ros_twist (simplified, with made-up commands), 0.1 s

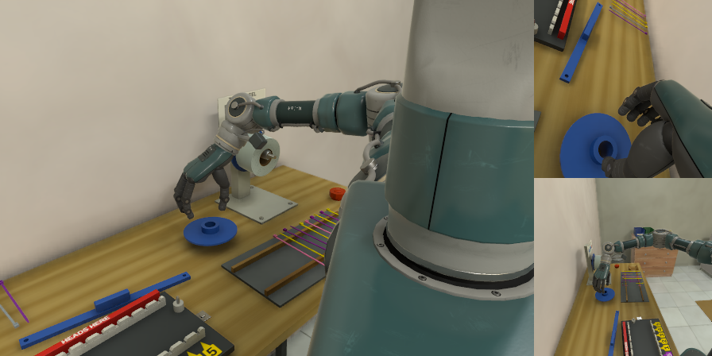R 438 -544 88, 1 0 -100, 76 65 1, 56, tips 15 11 124, 21 83 125, 4 82 125, -13 83 122, -28 85 109. Base. Camera 94 192 511, 25 -88 -40, -96 -27 0

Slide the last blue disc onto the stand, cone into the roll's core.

twist: {linear: {x: -0.002, y: -0.013, z: -0.029}, angular: {x: -0.02, y: 0.06, z: 0.00}}
gripper: {position: 0.056}
thumb: {thumb_x: 0.000, thumb_y: 0.000, thumb_z: 0.000}
index: {index_x: 0.000, index_y: 0.000, index_z: 0.000}
middle: {middle_x: 0.000, middle_y: 0.000, middle_z: 0.000}
ring: {ring_x: 0.000, ring_y: 0.000, ring_z: 0.000}
little: {little_x: 0.000, little_y: 0.000, little_z: 0.000}
cmd_vel: {linear: {x: 0.000, y: 0.000}, angular: {z: 0.00}}
